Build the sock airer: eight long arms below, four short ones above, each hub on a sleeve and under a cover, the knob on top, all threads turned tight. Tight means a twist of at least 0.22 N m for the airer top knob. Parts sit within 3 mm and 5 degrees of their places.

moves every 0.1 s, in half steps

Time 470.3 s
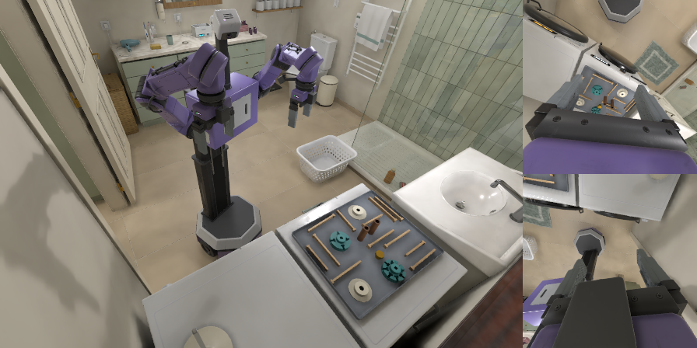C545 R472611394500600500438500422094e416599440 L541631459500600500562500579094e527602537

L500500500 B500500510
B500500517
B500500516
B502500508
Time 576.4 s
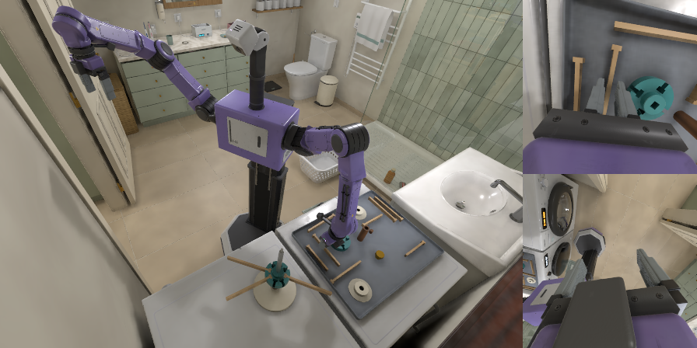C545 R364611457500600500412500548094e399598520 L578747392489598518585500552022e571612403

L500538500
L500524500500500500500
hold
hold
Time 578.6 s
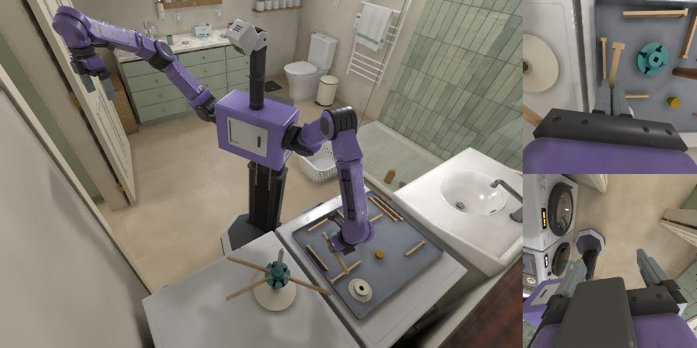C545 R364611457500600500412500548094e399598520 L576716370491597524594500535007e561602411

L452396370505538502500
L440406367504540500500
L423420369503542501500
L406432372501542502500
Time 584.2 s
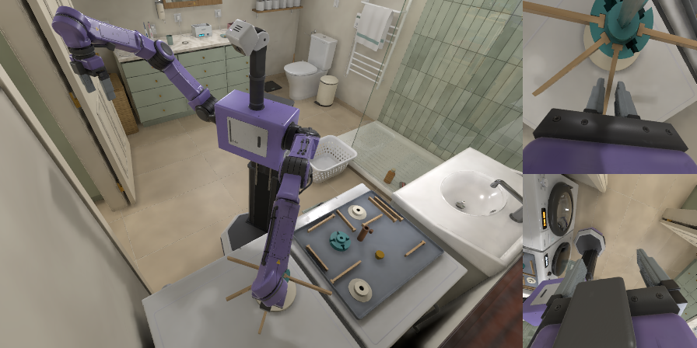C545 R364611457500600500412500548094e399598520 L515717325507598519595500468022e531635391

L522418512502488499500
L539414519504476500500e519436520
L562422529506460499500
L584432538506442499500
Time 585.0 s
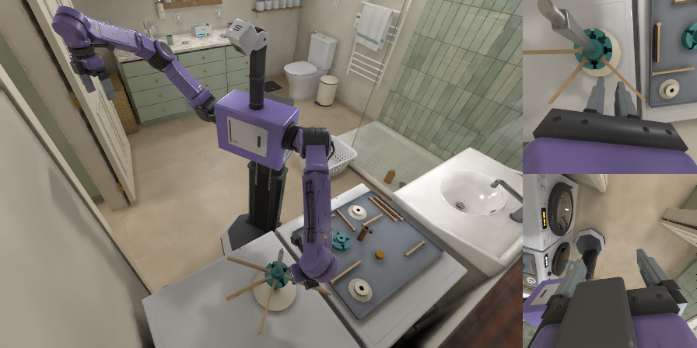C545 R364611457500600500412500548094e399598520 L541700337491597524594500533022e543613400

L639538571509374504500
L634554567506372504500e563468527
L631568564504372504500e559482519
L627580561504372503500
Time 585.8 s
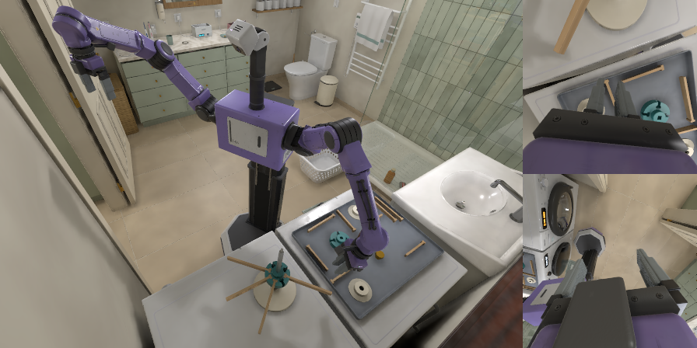C545 R364611457500600500412500548094e399598520 L579724355469595496488500599022e564608404

L585606540502408499500
L565594532502426499500
L545576522499450498500
L527556513499468498500
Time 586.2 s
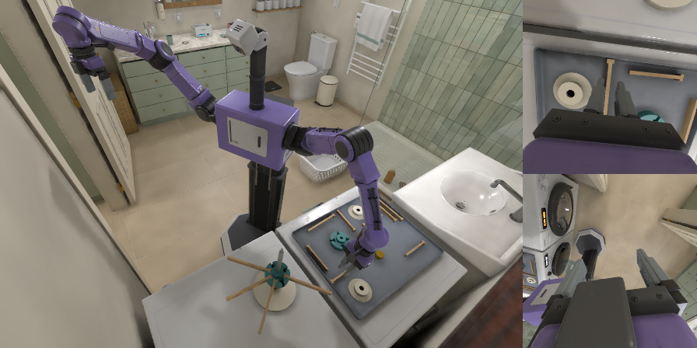C545 R364611457500600500412500548094e399598520 L590738360472595485451499587022e574615402

L514534506
hold
hold
hold
hold
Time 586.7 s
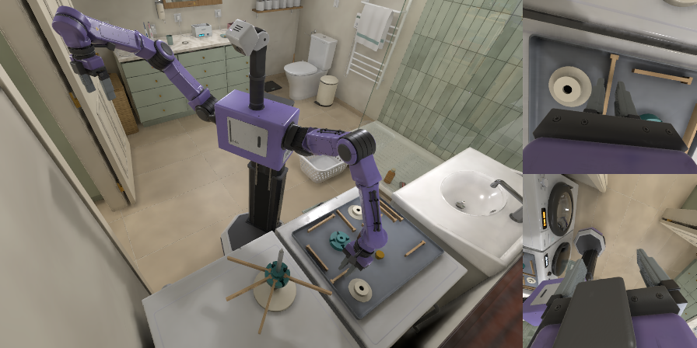C545 R364611457500600500412500548094e399598520 L591741360474595484446500584022e577617402

L498510501e496506493
L499522503
L499536503
L501546502
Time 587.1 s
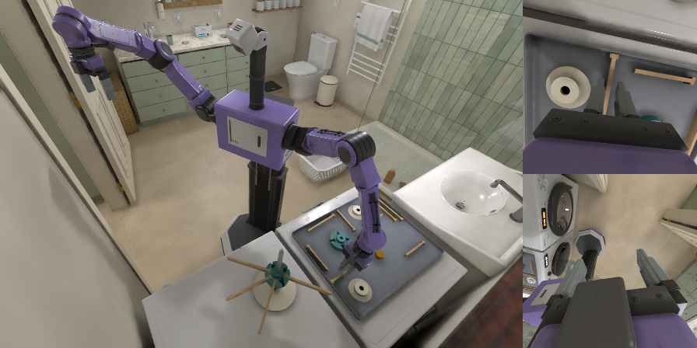C545 R364611457500600500412500548094e399598520 L591744361474595484447500585022e577619401

L500544500499500498500
L500538500
L500524500
hold
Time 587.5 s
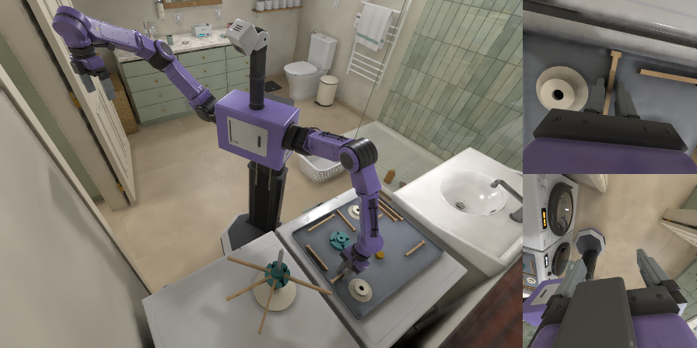C545 R364611457500600500412500548094e399598520 L591750361474595484447500585022e579623399

hold
L500500500500500500478
hold
hold
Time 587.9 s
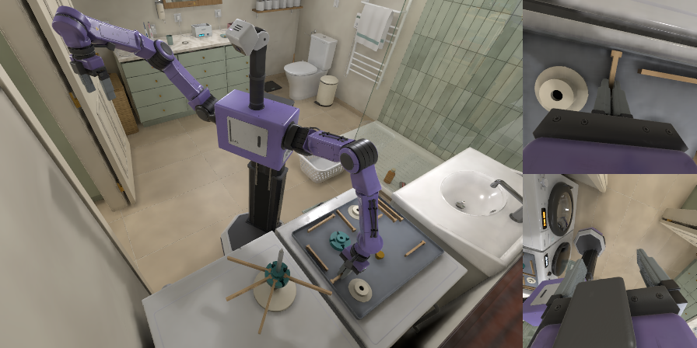C545 R364611457500600500412500548094e399598520 L591750361474595483447500585007e580624399

hold
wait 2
L500486500
L500470500
L500448500
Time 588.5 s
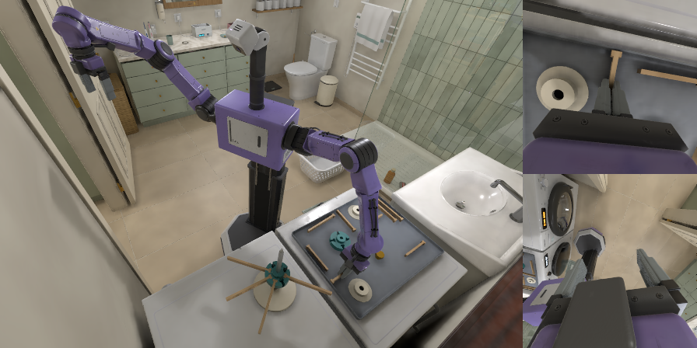C545 R364611457500600500412500548094e399598520 L591749360474595483447500585007e579622399

L496430500500502500500
L486418494499510503500
L470410486498522505500
L447400471497542508500
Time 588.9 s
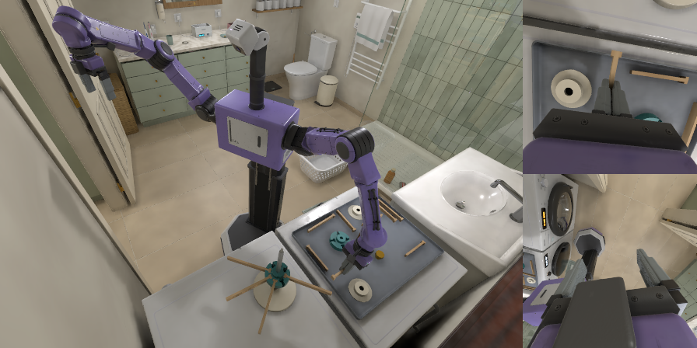C545 R364611457500600500412500548094e399598520 L589737360473595484450501587007e574614403

L425392457496562511500
L403388446497580513500
L386390439499594512500e450482503
L375400435500602509500e450498489
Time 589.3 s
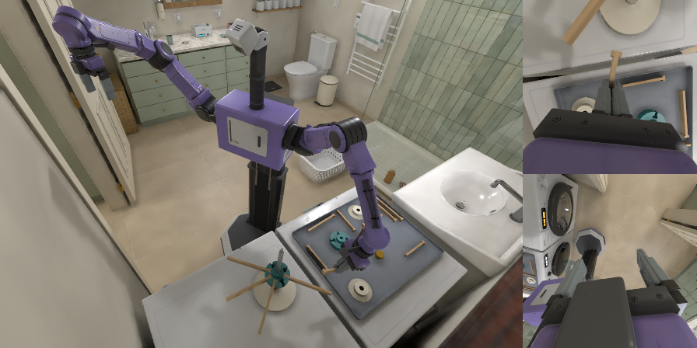C545 R364611457500600500412500548094e399598520 L576720352463593494485500599007e567608405

L369410432501608506500e448514477
L365426427502612504500e445532463
L364442425500614500500
L366462425497612495500
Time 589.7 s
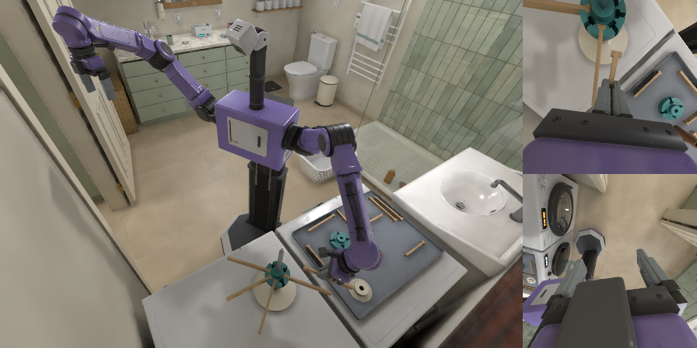C545 R364611457500600500412500548094e399598520 L555708341465592517544500590007e558612401

L371482426494608492500
L386506434491592491500
L408524446490574494500
L436534463491550496500
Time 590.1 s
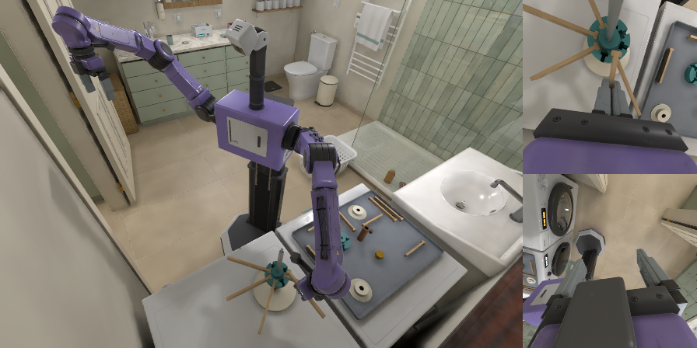C545 R364611457500600500412500548094e399598520 L537707331482594529583499555007e548624393

L464536478493530499500
L483526488
hold
hold
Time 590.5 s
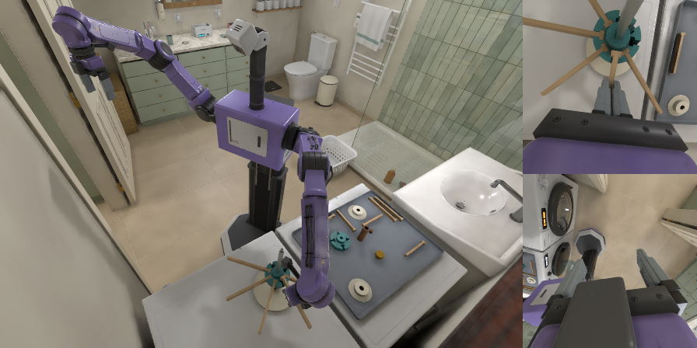C545 R364611457500600500412500548094e399598520 L532711328486595528590500544007e544629391

hold
hold
L497508504499500498500
L497514508500502496500
L496518509
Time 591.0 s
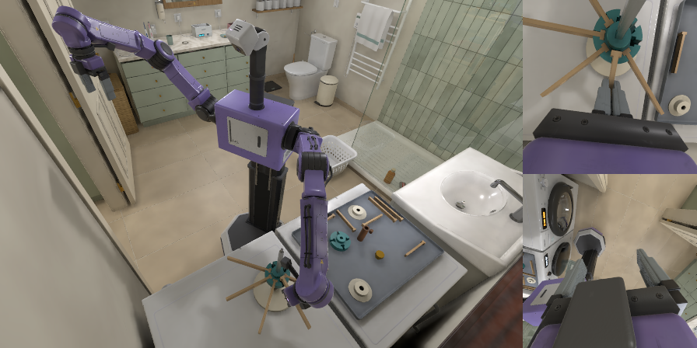C545 R364611457500600500412500548094e399598520 L532712328487595528590500544007e544629391

L496520506
L497520504499500498500
L498518501
L500514500
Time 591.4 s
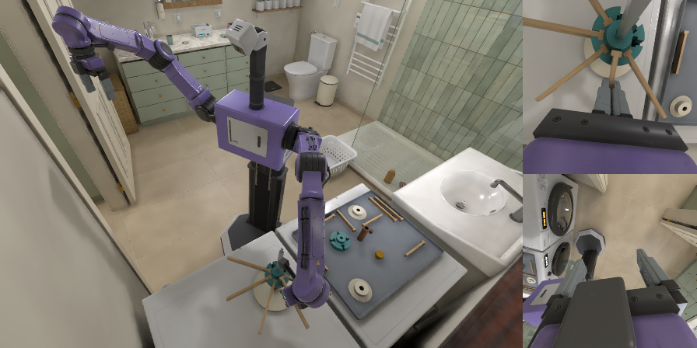C545 R364611457500600500412500548094e399598520 L531715329488595528590499543007e543630391

L501512502
L501510502
L500508500
L500506500
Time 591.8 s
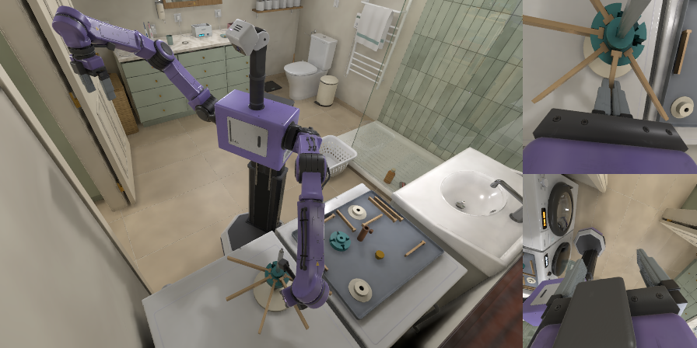C545 R364611457500600500412500548094e399598520 L531717329488595528590499544007e543630390

hold
hold
hold
hold
L500504500
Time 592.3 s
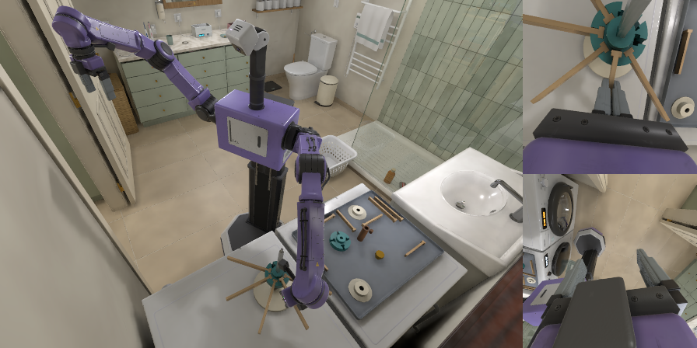C545 R364611457500600500412500548094e399598520 L531718329488595527590499544007e543631390

L500508500
L500512500
L501514502
L503514501
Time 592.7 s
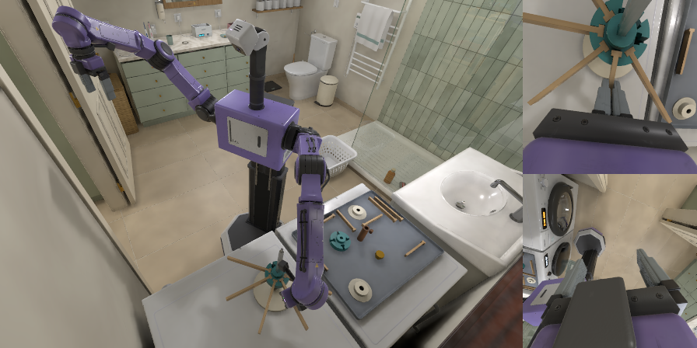C545 R364611457500600500412500548094e399598520 L531720329488595528590499544007e542632390

L503514501
L500510500500498500500
hold
hold
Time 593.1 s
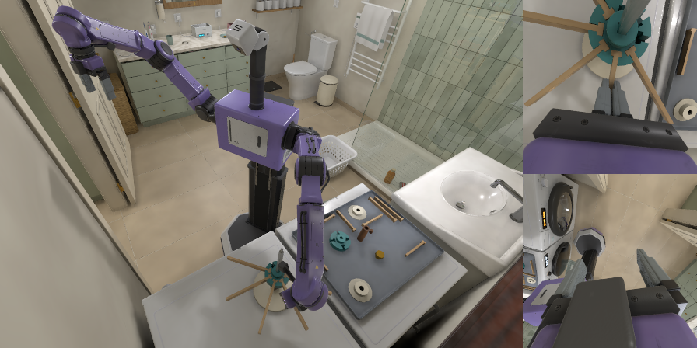C545 R364611457500600500412500548094e399598520 L532721329488595528590499544007e543633390

hold
hold
L500502500499500498515
hold
hold
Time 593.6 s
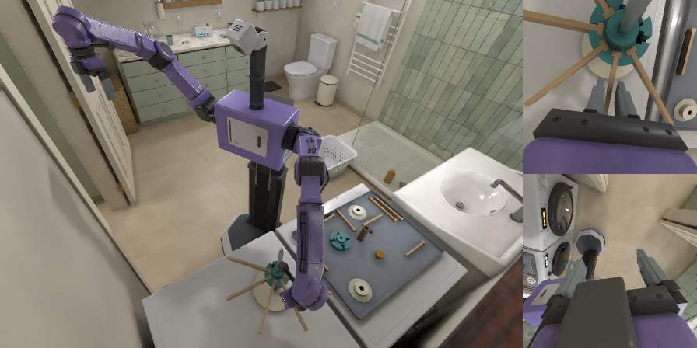C545 R364611457500600500412500548094e399598520 L532721329488595528590498544022e542633390

hold
L500492500
L500480500
L502460499501500502500
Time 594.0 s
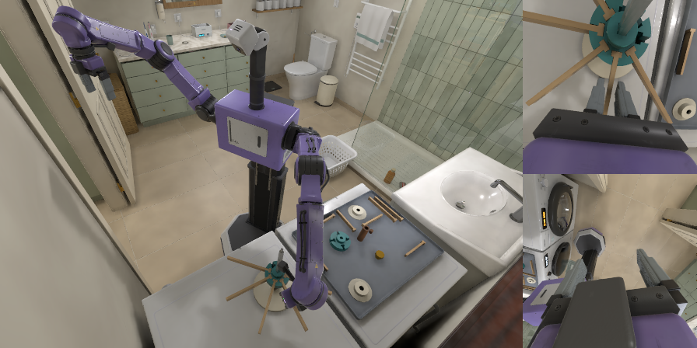C545 R364611457500600500412500548094e399598520 L532720329488595528590498544022e542632390

L503436501501498502500
L509422504506488504493
L521418510510474506500
L538424517518452513500
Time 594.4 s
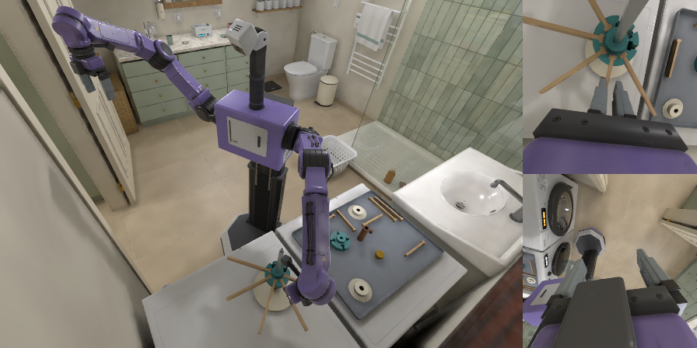C545 R364611457500600500412500548094e399598520 L533708330484594529586499551015e545627392

L557432525523430520500
L576446531527408527500e594456526
L593460534525390532500e608446542
L604476537520380535500e612438558
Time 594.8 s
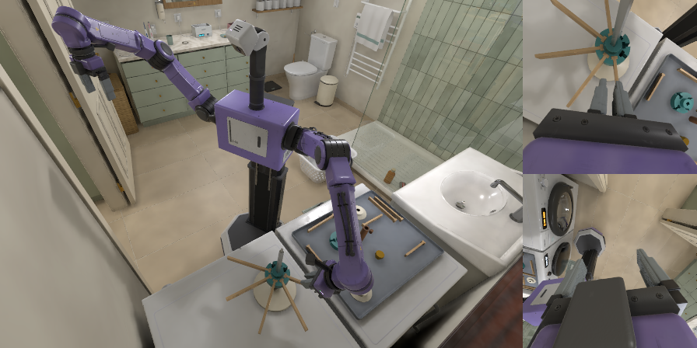C545 R364611457500600500412500548094e399598520 L545700334457587526552500586015e558620395

L614490539513374534500e609432573
L622502542505370529500e594430585
L632514543500368522500e576432589
L642526547500368513500e542438579
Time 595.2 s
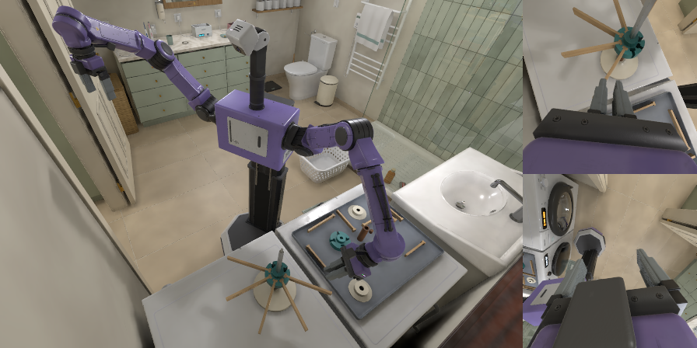C545 R364611457500600500412500548094e399598520 L564700340438578490484500599015e574609407

L654538552500368504500e501448555
L659548557504370496500e472460532
L660554560510376488500e454476507
L648556562514390484500e458490492
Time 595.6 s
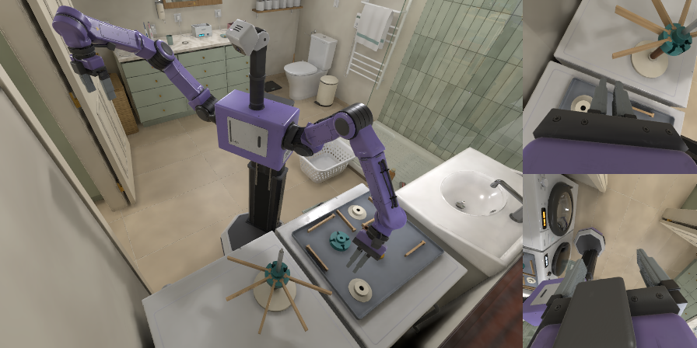C545 R364611457500600500412500548094e399598520 L588707348458579455425498566015e573602414

L628556559519408484500e467502483
L600550548518430487500e478508482
L571538534515452490500
L544526520510470493500
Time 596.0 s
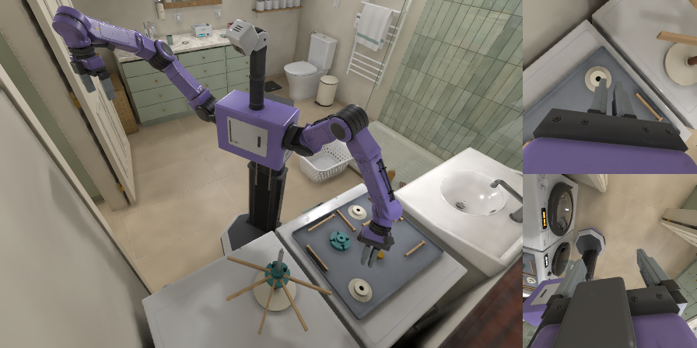C545 R364611457500600500412500548094e399598520 L604715355482585450406499533015e569603412

hold
L507506505
hold
hold
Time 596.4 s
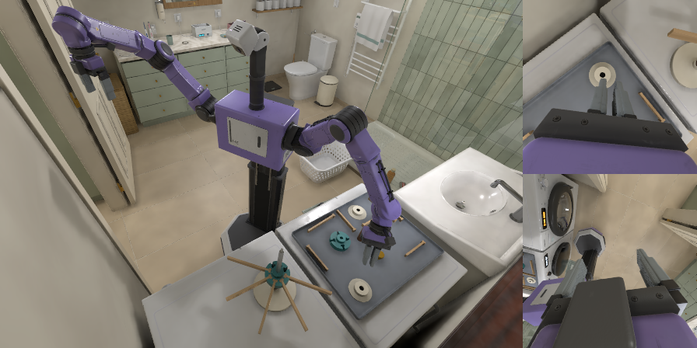C545 R364611457500600500412500548094e399598520 L605716356485586451404500529015e569603411

hold
hold
B500500503
B500500513
B500500528
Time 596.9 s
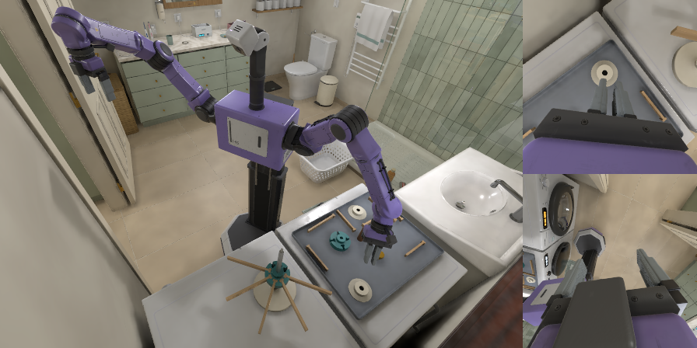C545 R365611454500600500411500546094e399598519 L608716359487586451404500527015e570603412

R504500498 L503500501 B500500543
R504498496 L505502502 B500500554
B500500563
B500500570
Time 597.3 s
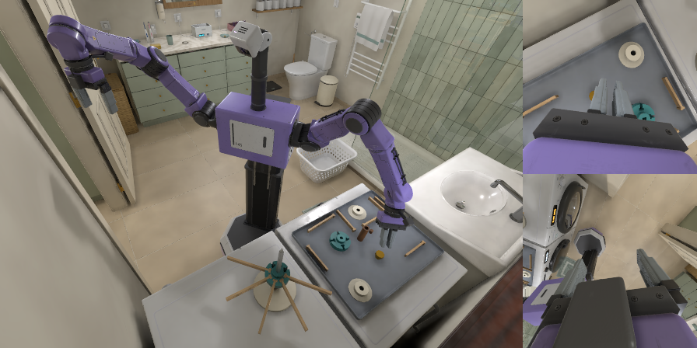C545 R375611430500600500405500530094e398598502 L631716378495586449401500510015e583603423

R502500499 L503500501 B500500574
B500500574
B500500571
L501500502 B500500566
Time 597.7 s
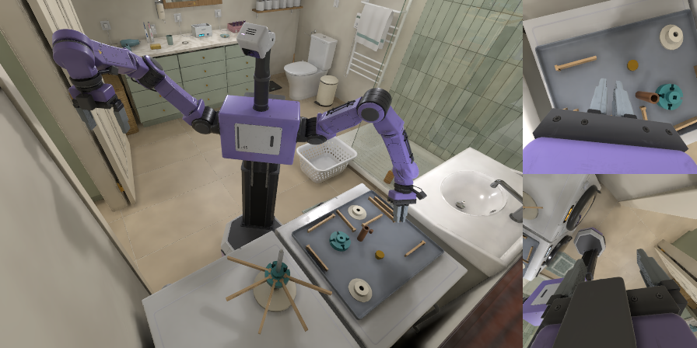C545 R394611404500600500400500509094e401598478 L656716408506586449401500489015e599603441

B500500557
L498498501 B500500546
R496500502 L497498499 B500500533
R495500503 L496498497 B500500519
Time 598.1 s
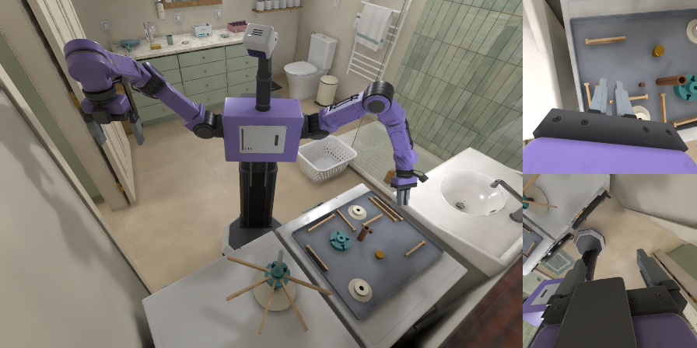C545 R408611391500600500400500496094e405598464 L666716428512586450403500476015e606603455

hold
R495500503 L496498497
hold
R498500501 L499500498
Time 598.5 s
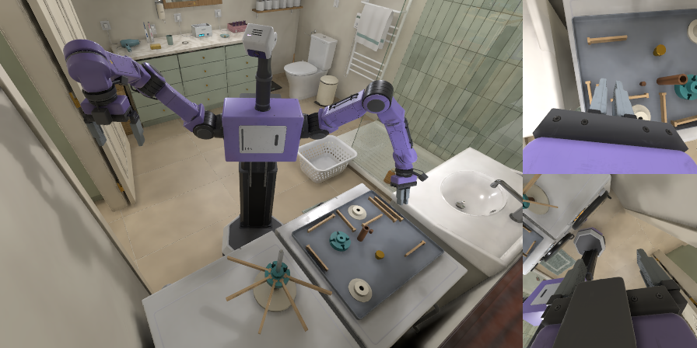C545 R407611391500600500400500496094e406598463 L666716428513586450403500476015e607603456

hold
hold
hold
hold
L504504507503496501500
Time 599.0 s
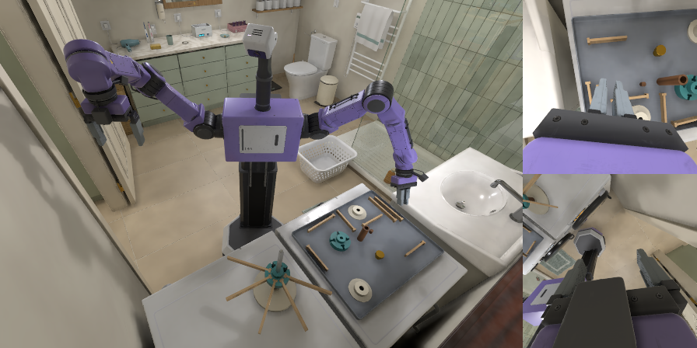C545 R407611391500600500400500496094e405598463 L666716428512586450403500476015e607603456

L508512516505490502500
L518528531511478504500
L526546547516468505500
L531568561522462509500
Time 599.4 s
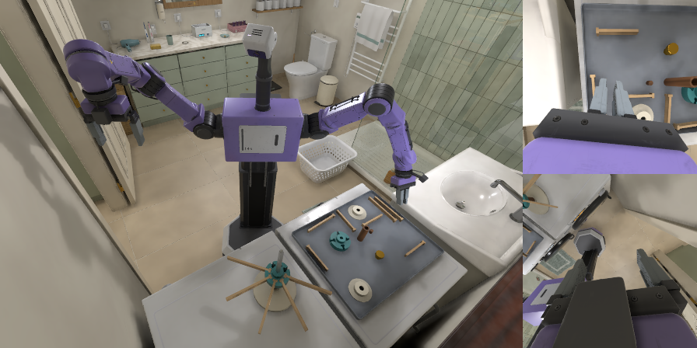C545 R407611391500600500400500496094e405598463 L669720433516589457406500465015e608605454

L532586564526460512500
L528596555524466512500e538568460
L520596544521474510500e540570469
L512580528e535558480
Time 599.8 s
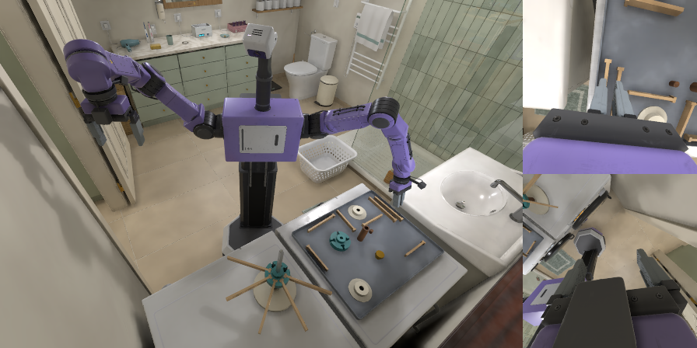C545 R407611391500600500400500496094e405598463 L673735441516594472414499449015e614615449

L505558515
L501534506503496501500
hold
hold
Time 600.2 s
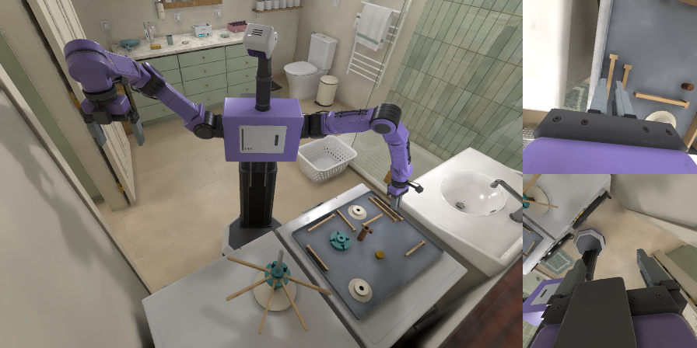C545 R407611391500600500400500496094e405598463 L674741442516595474415500447015e617620448

hold
hold
L500510500
L501522502
L501538502
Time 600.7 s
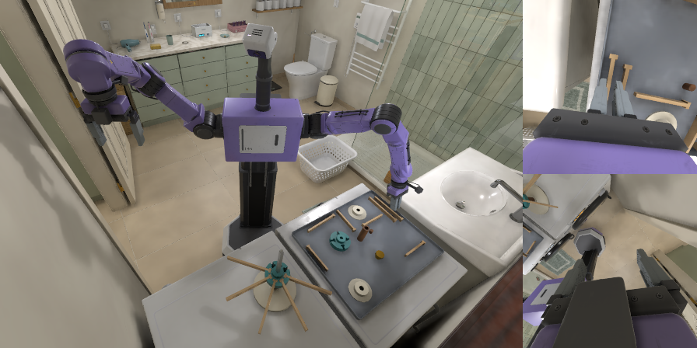C545 R407611391500600500400500496094e405598463 L673742442516595474415500447015e618621448

L503546501
L500546500
L502538499
L500524500
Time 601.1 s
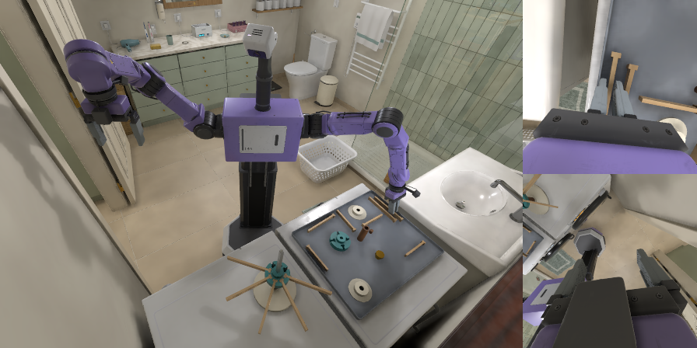C545 R407611391500600500400500496094e405598463 L674749442516595474415500447015e621625449

hold
hold
L500502500500502500485
hold
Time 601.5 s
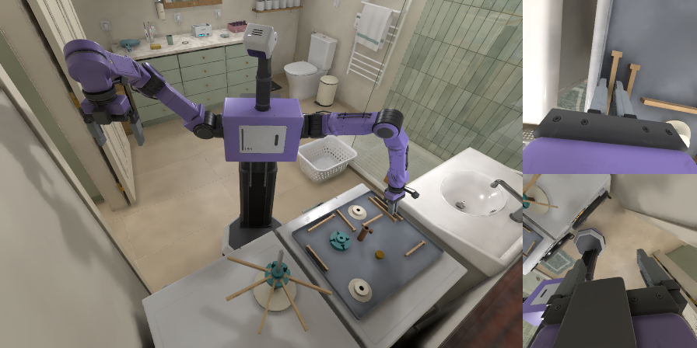C545 R407611391500600500400500496094e405598463 L674750442516595474415500447007e622626450

L500500500
hold
hold
hold
L500488500
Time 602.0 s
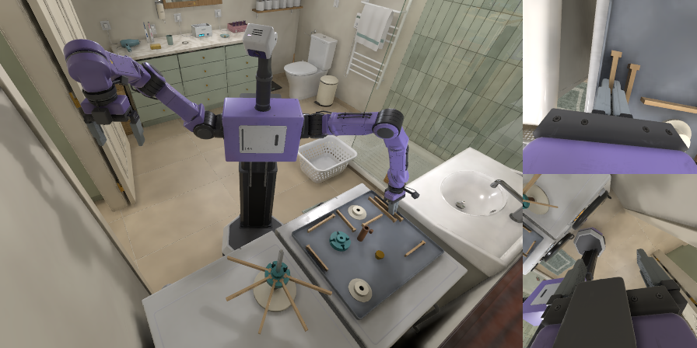C545 R407611391500600500400500496094e405598463 L674751442516595474415500448007e622626450

L500472500
L500452500
L497438499e463460485
L489434492500504500500
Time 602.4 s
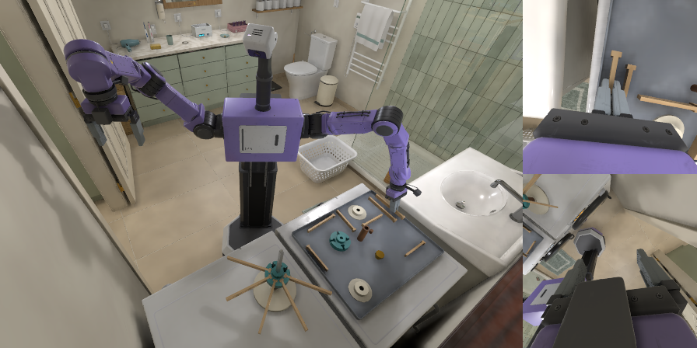C545 R407611391500600500400500496094e405598463 L674745442516595474415500448007e619622449

L475436481502510499500
L452434462503520501500
L426430443503530501500
L403426423504542503500
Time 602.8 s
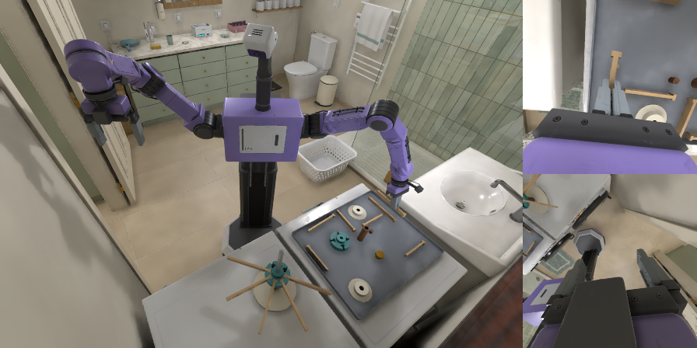C545 R407611391500600500400500496094e405598463 L668734437514595473411501455007e610614446

L384426413504548503500e392442472
L373430408504552503500e384446474
L367436406504554503500e380454480
L365442405504556503500e382460488
